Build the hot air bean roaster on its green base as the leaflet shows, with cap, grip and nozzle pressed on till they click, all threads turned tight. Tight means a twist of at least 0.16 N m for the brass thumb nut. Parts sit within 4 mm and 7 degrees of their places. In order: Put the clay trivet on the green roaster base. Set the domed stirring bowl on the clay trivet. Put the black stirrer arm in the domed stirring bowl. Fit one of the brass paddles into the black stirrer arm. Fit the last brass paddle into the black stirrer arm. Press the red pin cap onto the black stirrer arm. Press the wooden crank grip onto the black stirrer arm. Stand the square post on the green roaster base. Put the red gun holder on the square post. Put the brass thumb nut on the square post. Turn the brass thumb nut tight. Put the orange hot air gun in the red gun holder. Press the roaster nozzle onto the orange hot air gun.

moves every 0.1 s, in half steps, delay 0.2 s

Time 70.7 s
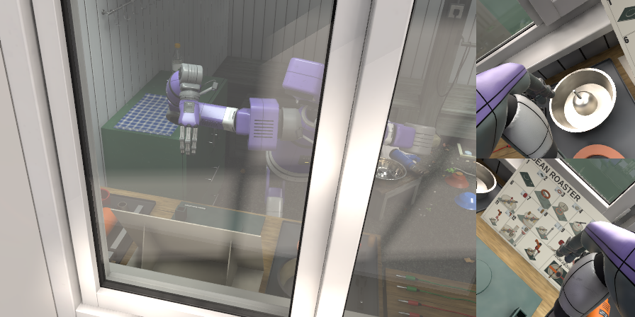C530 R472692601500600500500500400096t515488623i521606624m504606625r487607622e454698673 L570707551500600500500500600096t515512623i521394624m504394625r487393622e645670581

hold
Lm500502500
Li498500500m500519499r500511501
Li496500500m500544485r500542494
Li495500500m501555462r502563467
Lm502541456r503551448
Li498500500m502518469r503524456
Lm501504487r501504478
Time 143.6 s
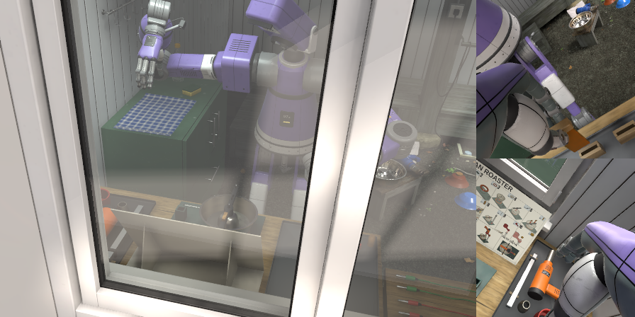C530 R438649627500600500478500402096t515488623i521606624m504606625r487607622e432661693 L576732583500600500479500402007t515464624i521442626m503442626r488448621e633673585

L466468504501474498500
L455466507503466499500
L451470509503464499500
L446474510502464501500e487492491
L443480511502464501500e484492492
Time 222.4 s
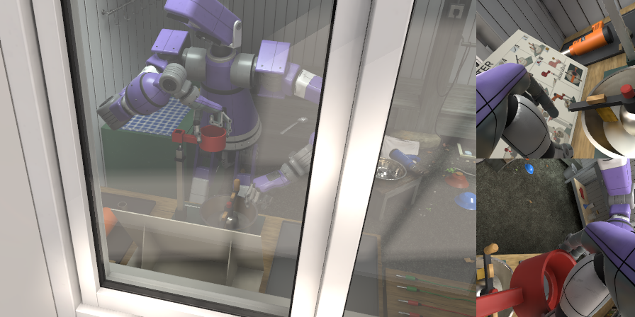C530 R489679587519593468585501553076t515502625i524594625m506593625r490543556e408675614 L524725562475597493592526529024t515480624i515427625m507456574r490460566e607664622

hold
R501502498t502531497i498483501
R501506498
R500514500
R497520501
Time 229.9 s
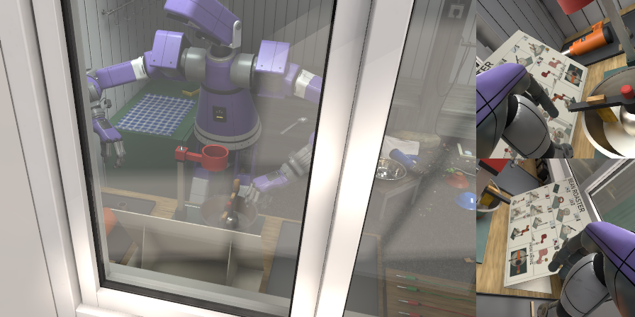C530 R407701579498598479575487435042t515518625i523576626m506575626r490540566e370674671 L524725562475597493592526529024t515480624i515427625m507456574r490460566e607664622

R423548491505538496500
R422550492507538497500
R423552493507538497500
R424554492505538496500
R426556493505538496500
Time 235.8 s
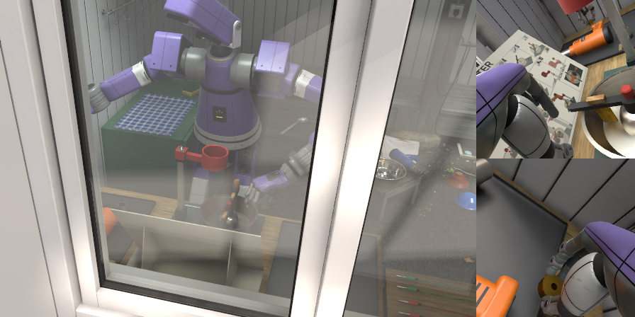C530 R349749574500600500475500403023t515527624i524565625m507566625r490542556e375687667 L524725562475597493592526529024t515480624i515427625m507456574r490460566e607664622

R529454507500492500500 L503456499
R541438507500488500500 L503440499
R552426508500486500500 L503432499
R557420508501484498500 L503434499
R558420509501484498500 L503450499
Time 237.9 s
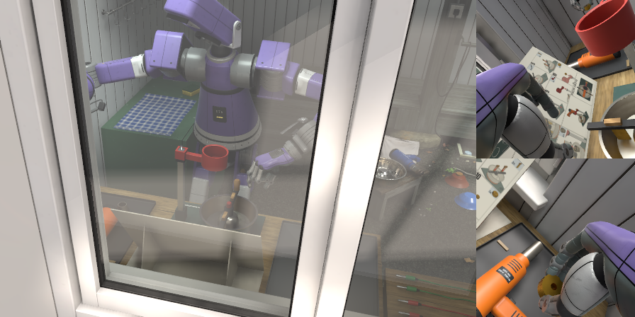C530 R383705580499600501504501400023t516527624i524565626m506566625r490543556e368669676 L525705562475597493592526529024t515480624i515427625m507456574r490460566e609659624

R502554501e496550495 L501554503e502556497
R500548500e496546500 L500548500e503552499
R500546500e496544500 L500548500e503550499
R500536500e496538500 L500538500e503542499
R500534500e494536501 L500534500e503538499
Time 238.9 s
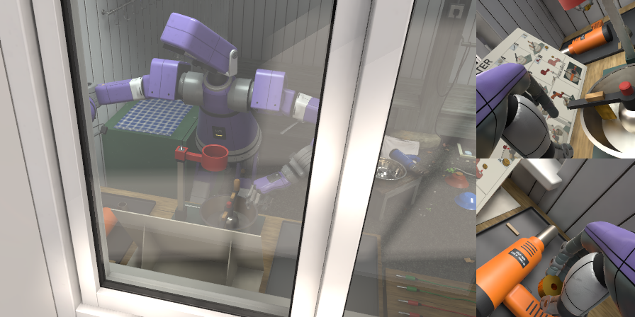C530 R383728580499600501504501400023t516527624i524565626m506566625r490543556e366691675 L525728562476597493592525529024t515480624i515427625m507456574r490460566e610683624

Re500506500 Le502506501
hold
R500504500
R500500500
R503498502500498500500
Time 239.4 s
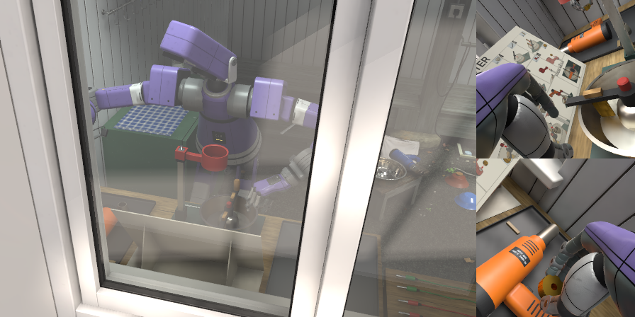C530 R383729580499600501504501400023t516527624i524565626m506566625r490543556e366694675 L525728562476597492592526529024t515480624i515427625m507456574r490460566e610685624

R512490503500496500500
R526478505500492500500
R548462507500488500500
R567448510500482500500 L500500500
R575440513500478500500
R582436513502478501500
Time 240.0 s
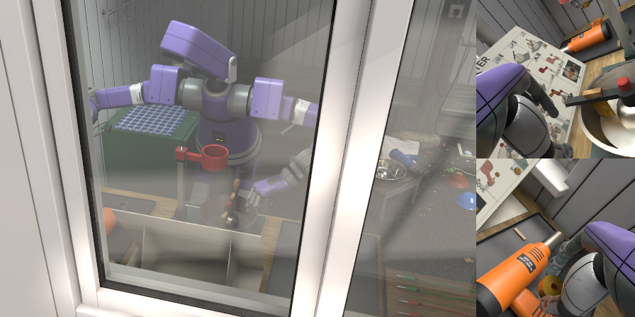C530 R391722581499600501512501401023t515527624i524565626m506566625r490543556e366694672 L525728562476597493592526529024t515480624i515427625m507456574r490460566e610685624

R584436514502478501500
R587438513502476501500
R586440515502476501500
R587438513500476500500
R587442513500478500500
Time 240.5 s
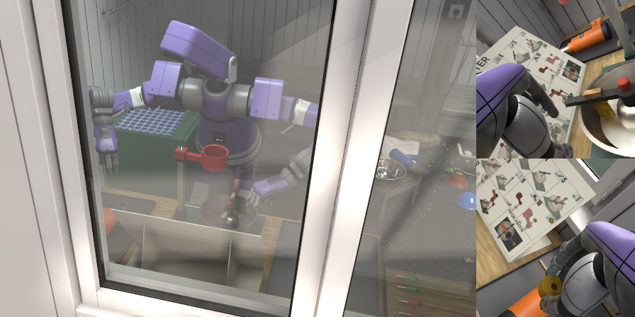C530 R410707584497600501530501405023t515527624i524565626m506566625r490543556e368697659 L525728562476597493592525529024t515480624i515427625m507456574r490460566e610685624

R588442514502478501500e525468414
R590444515502476501500e524450423
R590446515501476498500e523442434
R595452516501478498500e529436437
R596458514501478498500e535440439
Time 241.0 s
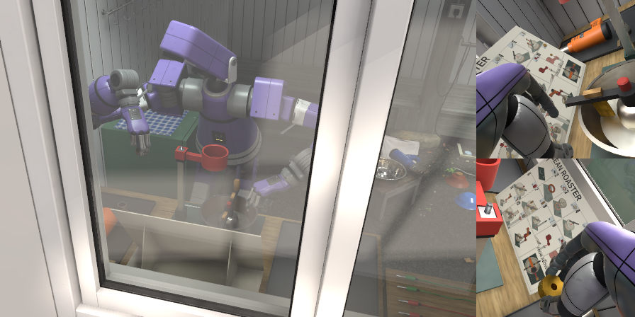C530 R436690588495600500552503414023t515527624i524565626m506566625r490543556e375688632 L525729562476597493592525529024t515480624i515427625m507456574r490460566e610686624

R593472515500478500500e546456437
R587484513500480500500e549474439
R563496510501484498500
R539502506501490498500
R517504504
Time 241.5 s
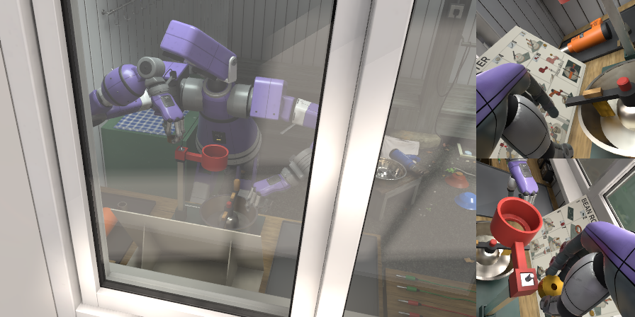C530 R459682592495600500566503425023t515527624i524565626m506566625r490543556e385677619 L525729562476597493592525529024t515480624i515427625m507456574r490460566e610685624

hold
hold
hold
hold
hold
hold
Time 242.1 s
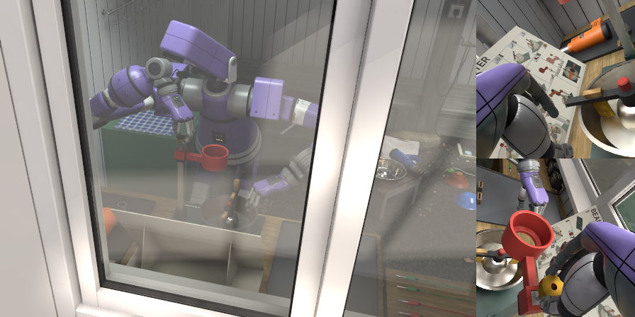C530 R464683593496600500569503428023t515527624i524565626m506566625r490543556e388677616 L525728562476597493592526529024t515480624i515427625m507456574r490460566e610685624

hold
R497504501501500498500
R497508501500500496500
R498510499500500496500
R498512499500500496500
R500514500502500497500
R499514502
R500512500
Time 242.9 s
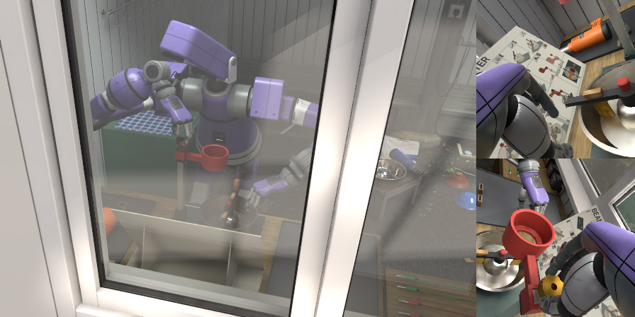C530 R463685593499600501569501428023t515527624i524565626m506566625r490543556e386681617 L525728562475597493592526529024t515480624i515427625m507456574r490460566e610685624

R500512500
R500510500
R500506500
R500504500
hold
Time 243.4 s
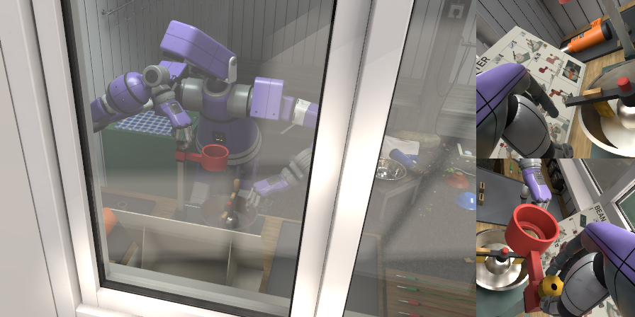C530 R463688593499600501569501428023t515527624i524565626m506566625r490543556e386682618 L525728562476597493592526529024t515480624i515427625m507456574r490460566e610685624

hold
R500502500500516500500t502519495i498490497
R500502500500530500500t502520494m500491497
R499502502499538502500t503520494
R499502502499538502500
R501502503500538500500e505466496
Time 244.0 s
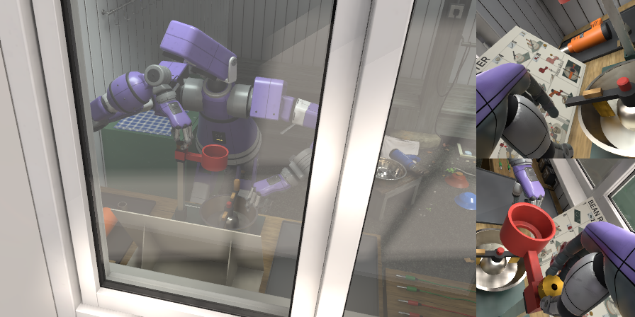C530 R463688593499600501559501419023t515527624i523565625m506566625r490543556e386680617 L525728562476597493592526529024t515480624i515427625m507456574r490460566e610685624

R500502500498536499500e503456502
R500502500500524500500
hold
R500502500500500500500
hold
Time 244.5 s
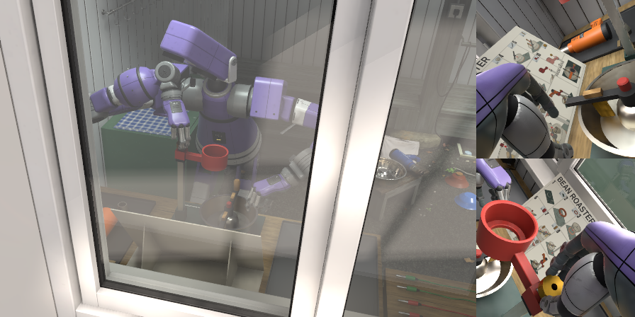C530 R463688593499600501534501406023t515527624i523565625m506566625r490543556e387673617 L525728562475597493592526529024t515480624i515427625m507456574r490460566e610685624

Rt502516496i499492498m500493498
Rt501505499i500497499m500497499
Rt500499500i500501500m500501500
Rt500499500
Rt500499500i499502500m500502500
Rt500498500i500502500m500502500
Rt500495500i500507500m500506500r500499501
Rt500494500i500507500r500499505
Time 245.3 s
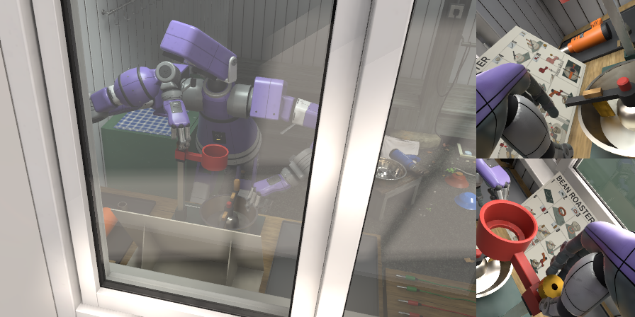C530 R463689593499600501534501406027t515525624i523567626m506568625r490543556e387673617 L525728562475597493592526529024t515480624i515427625m507456574r490460566e610685624

R500500500t500497500i500505500r500499505
Ri500501500r500499505
R500500500500498500500t500499500i500501500m500502500r500499505
R499498502499488502500t500497500i500503500m500504500r500499504
R501496503501470503500m500503500r500499503
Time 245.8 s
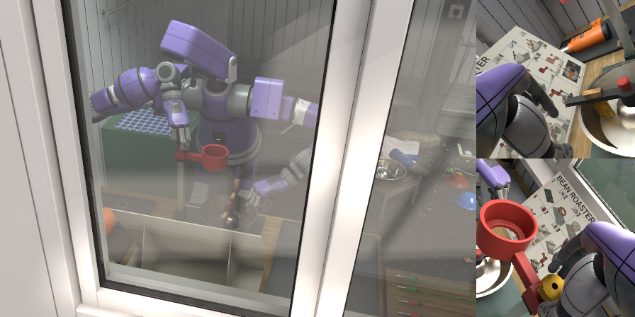C530 R463689593499600501534501406038t515520624i523574626m507573625r490541562e387673617 L525728562476597493592526529024t515480624i515427625m507456574r490460566e610685624

R501498503501438503500
R500500500502410501500
R497500498503398499500t500499500
R499500497503394499500
R501500498503394499500
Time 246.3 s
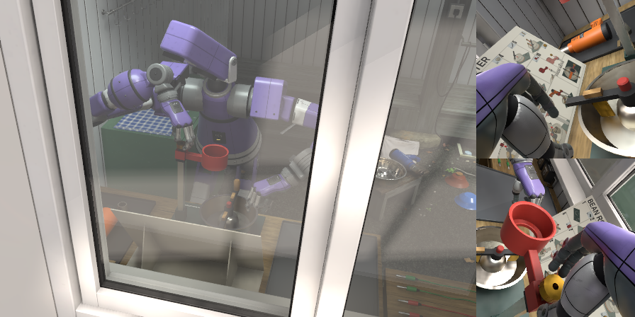C530 R463688594497600500570502428044t515517624i523577626m507577625r490540566e384679619 L525728562475597493592526529024t515480624i515427625m507456574r490460566e610685624

R501500498503396499500
R498502499503394499500e550512456
R499502497500394500500e541476462
R501500498500394500500e531442470
R502500501502396501500e531422475
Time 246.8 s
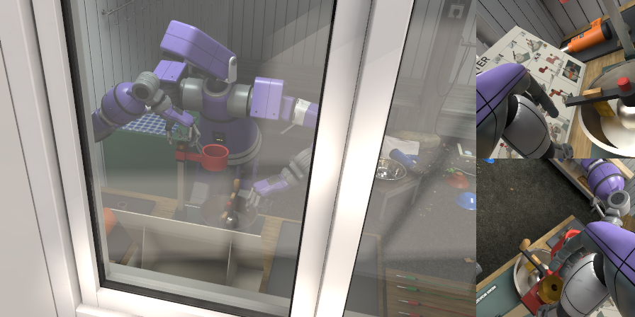C530 R463688593498600501596501527045t515517624i523577626m507577625r490540566e394686610 L525729562476597493592525529024t515480624i515427625m507456574r490460566e610686624

R500500500502398501500e541424474 L500500500
R501500498503396499500e550424475
R501500498503394499500e550404485 Le500502500
R503500499500394500500e553364506
R502500501500394500500e563346524
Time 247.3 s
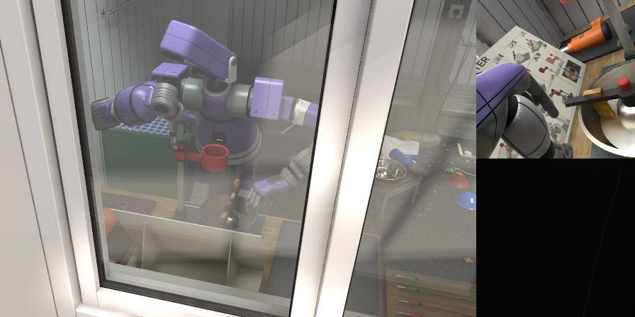C530 R463688593498600501532500595045t515517624i523577626m507577625r490540566e405664604 L525728562476597493592525529024t515480624i515427625m507456574r490460566e610686624

R502500501501402498500t500502500i500498500m500498500e569364533
R500500500503418499500t501506499i500497499m500497499e560406529
R498500499502440501500t500502500i500498500m500498500e541442522
R498500499500466500500t500506499i500497499m500497499
Rt500499500i501500500m500500501
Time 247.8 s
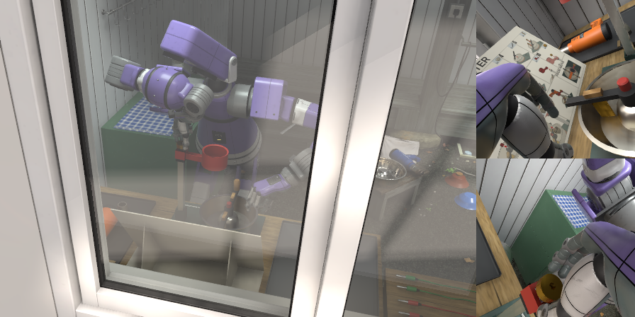C530 R464688593498600501449498586039t515520624i523574625m507574625r490540566e420635611 L525729562476597493592526529024t515480624i515427625m507456574r490460566e610686624

Rm500501500
Rt500500501i500499501m500498501
Rt500503501i500496501m500495500
Rt500504500i500495500
Rt500505500i500494500m500494500
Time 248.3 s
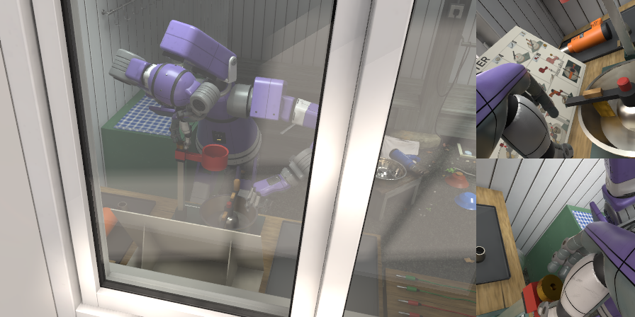C530 R463688593498600501441498581037t515521624i524573626m507573626r490540566e421634611 L525728562475597493592526529024t515480624i515427625m507456574r490460566e610686624

Rt500505500i500493500m500495500
Rm500494500
Rt500501500i500498500m500499500
Rt500508498i499496498m500496498
Rt501516495i498492497m499493497r500500497
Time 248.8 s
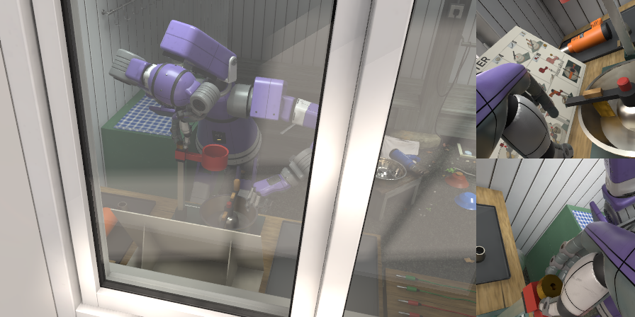C530 R463688593498600501441498581025t515526625i524566626m507565625r490540566e421634611 L525728562476597493592526529024t515480624i515427625m507456574r490460566e610686624

Rt502521494i498489497m499491496
R500500500500502500500t502520494r500500497
R500500500500514500500m500490496r500500497
R500500500500530500500t503520494
R500500500498562499500r500500497e475512503
R500500500497590501500
R498500499497602501500i498489497r500501497e437530509
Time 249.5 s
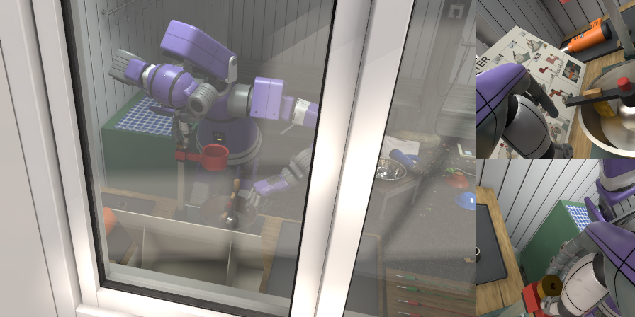C530 R463688593498600501455499590023t514527624i524565626m506565625r490540561e418635611 L525728562475597493592526529024t515480624i515427625m507456574r490460566e610686624

R498500499498604499500e420550510
R497500501498604499500e411560516
R497500501498606499500m500491497r500501499e412556529
R499500502498608499500e415546543
R499500502498606499500e420538553
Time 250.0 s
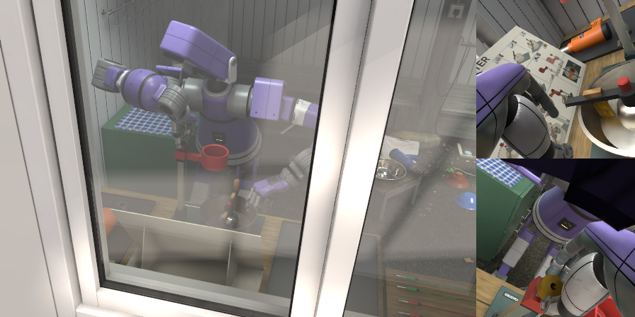C530 R463688593498600500546501589023t515527624i524565626m506565625r490541557e398646615 L525728562475597493592526529024t515480624i515427625m507456574r490460566e610686624

R499500502497606501500r500501499
R499500502497606501500
R499500502497604501500e451494573
R499500502496604500500e462498563
R499500502496604500500
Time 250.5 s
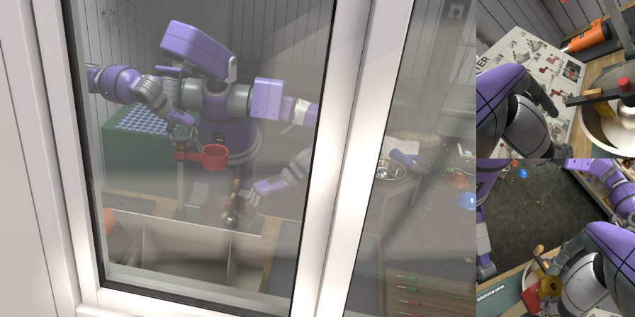C530 R463688593497600501598502521023t515527624i524565626m507565625r490543556e384650628 L525728562475597493592526529024t515480624i515427625m507456574r490460566e610686624

R501500503496602500500
R501500503497600501500
R502500501496598502500e515464507
R500500500496580502500e520484480
R501500498497562501500e520492470
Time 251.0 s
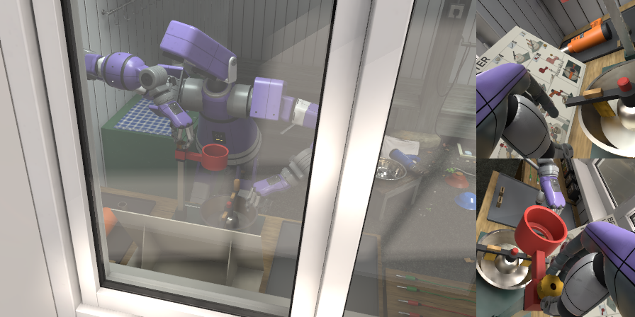C530 R463688594498600501573502432023t515527624i524565626m507565625r490543556e379643643 L525728562475597493592526529024t515480624i515427625m507456574r490460566e610686624

R501500498497538501500
hold
hold
hold
Rt502512497i499493498m499495498
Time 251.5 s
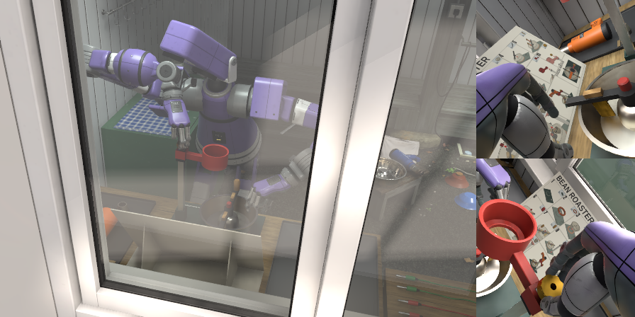C530 R463688593498600500534501406023t514527624i524565626m507565625r490543556e383640639 L525728562476597493592526529024t515480624i515427625m507456574r490460566e610686624

Rt500502500i500499500m500499500
Rt500499500i500501500m500501500
Rt500499500i500502500m501502500
Rt500499500i500502500m500502500
Rt500498500i500503500m500503500
Rt501494500i500507500m500507500r500499503
Ri500506500m500506500r500498506
Rt501498500r500497507
Ri500501500r500499506
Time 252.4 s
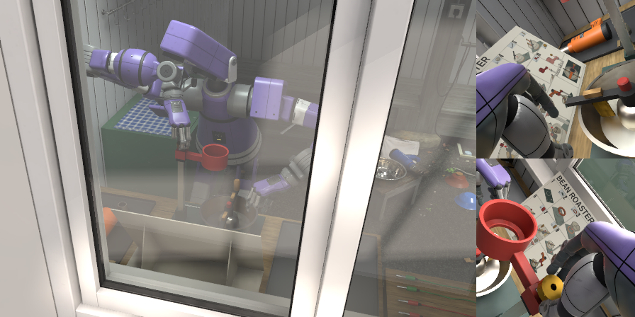C530 R463688593498600500534501406038t515520625i524573626m507572626r490542559e383640638 L525728562476597493592526529024t515480624i515427625m507456574r490460566e610686624

R499500502500496500500t500498500i500503500m500503500r500500504e496512495
R501500503500482500500t500497500m500503500e487532491
R501500503502460501500
R499500502502430501500r500500501
R498500499503406499500
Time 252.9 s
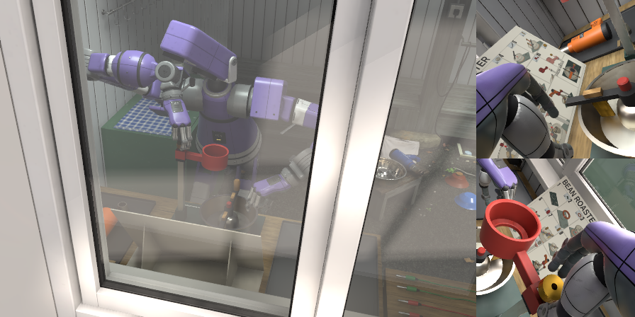C530 R463688594497600500547501412044t515518625i524577626m507576626r490540565e380646637 L525729562475597493592526529024t515480624i515427625m507456574r490460566e610686624

R498500499503396499500
R499500497503394499500
R499500497503394499500
R501502498503394499500e530534439
R501502498503394499500
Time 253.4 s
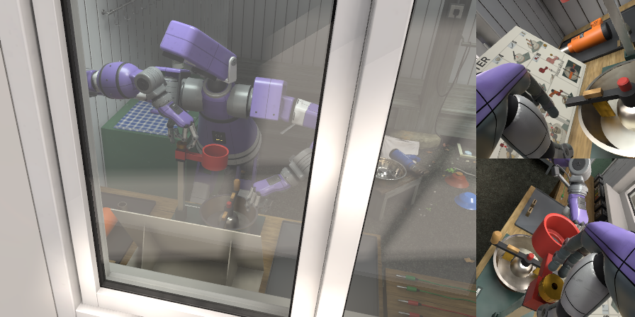C530 R463688594497600500599503484044t515517625i524577626m507576626r490540566e379660630 L525728562476597493592526529024t515480624i515427625m507456574r490460566e610686624

R501500498502396501500e558520425
R503500499502394501500e566512428
R503500499503394502500e573494435
R500502500503396502500
R500500500501394503500e577494447
